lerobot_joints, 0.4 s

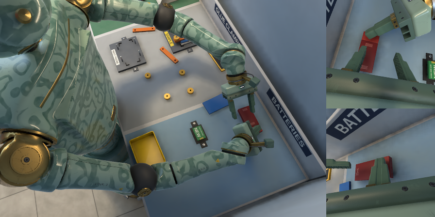R joints 51 1 -33 49 -137 48 -24, 674 0 883, 53 62 -58, 47 -78 -40, 0. L joints 62 22 -62 66 -115 61 -54, 618 47 919, 29 -64 -71, -91 -41 0, 60. Torso joints 361. Base. Camera 421 -318 1753, -11 40 -91, 99 9 -8
{"right_j1.pos": 50.6, "right_j2.pos": 1.2, "right_j3.pos": -32.8, "right_j4.pos": 49.2, "right_j5.pos": -137.1, "right_j6.pos": 48.5, "right_j7.pos": -24.1, "right_grip.pos": 0, "left_j1.pos": 62.3, "left_j2.pos": 21.7, "left_j3.pos": -61.7, "left_j4.pos": 66.3, "left_j5.pos": -114.6, "left_j6.pos": 60.6, "left_j7.pos": -54.5, "left_grip.pos": 55, "t1.pos": 361.1, "forward.pos": 0.0, "left.pos": 0.0, "turn_left.pos": 0.0}

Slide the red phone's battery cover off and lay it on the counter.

{"right_j1.pos": 44.9, "right_j2.pos": 5.9, "right_j3.pos": -34.2, "right_j4.pos": 61.5, "right_j5.pos": -141.4, "right_j6.pos": 51.2, "right_j7.pos": -17.9, "right_grip.pos": 0, "left_j1.pos": 62.2, "left_j2.pos": 20.1, "left_j3.pos": -61.9, "left_j4.pos": 64.1, "left_j5.pos": -114.1, "left_j6.pos": 60.1, "left_j7.pos": -55.8, "left_grip.pos": 55, "t1.pos": 361.0, "forward.pos": 0.0, "left.pos": 0.0, "turn_left.pos": 0.0}
